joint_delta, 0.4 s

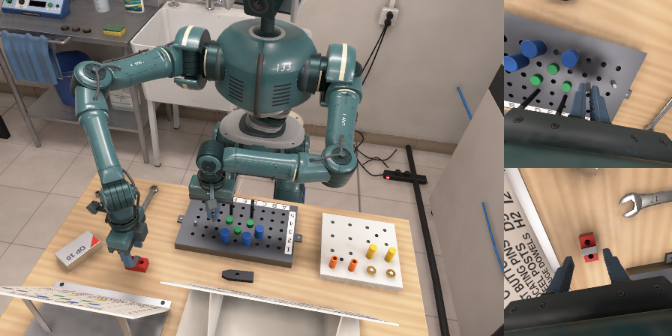R joints 102 33 -125 76 -72 66 -54, 552 -239 45, 0 0 -100, -100 0 0, 49. L joints 77 3 -85 88 -103 94 -94, 400 -70 61, -1 1 -100, 2 -100 -1, 8. Torso joints 419. Base. Camera 1059 107 874, -72 -9 -68, -16 99 5

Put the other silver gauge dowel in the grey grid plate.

L489462486444483476485492
